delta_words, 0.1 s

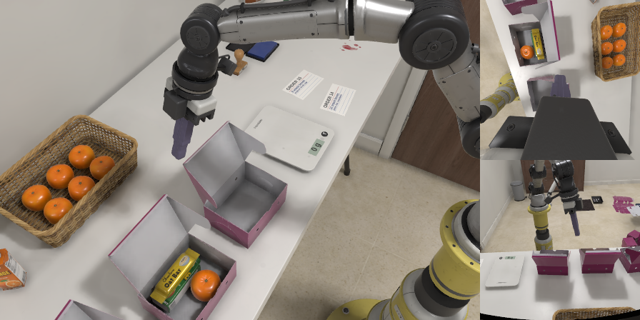R -107 553 488, -25 96 -9, -69 -11 72, 0. Camera 838, 0 76 64, 100 0 0

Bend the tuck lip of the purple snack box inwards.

R left 34 down 23 near 36 ccw 5 tipleft 4
